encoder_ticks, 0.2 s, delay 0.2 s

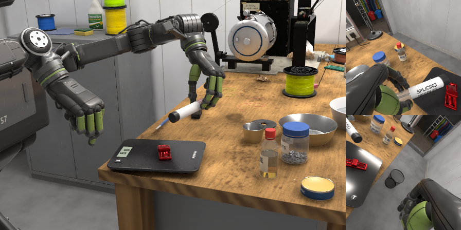R joints 118 46 -92 124 -100 87 -102, 430 -136 117, 0 0 -100, 100 0 0, 0, tips 21 44 80, 17 48 125, 6 44 74, -10 40 66, -22 39 60. L joints 102 48 -85 87 100 -61 30, 568 159 118, -10 -36 -93, -95 30 -1, 20, tips 15 -28 125, 24 -63 126, 6 -63 125, -10 -43 56, -22 -42 51. Torso joints 314. Camera 947 -853 483, -39 86 -34, 92 40 -4
3391,2570,1004,3455,913,3035,890,0,21,44,80,17,48,125,6,44,74,-10,40,66,-22,39,60,3206,2595,1079,3040,3186,1353,2384,20,15,-28,125,24,-63,126,6,-63,125,-10,-43,56,-22,-42,51,314

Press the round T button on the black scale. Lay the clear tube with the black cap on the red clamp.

3392,2570,1004,3454,914,3035,890,0,21,44,80,17,48,125,6,43,74,-10,40,66,-22,38,61,3137,2505,1143,2964,3322,1286,2088,5,16,-38,123,23,-55,124,6,-60,124,-11,-42,56,-22,-42,52,314
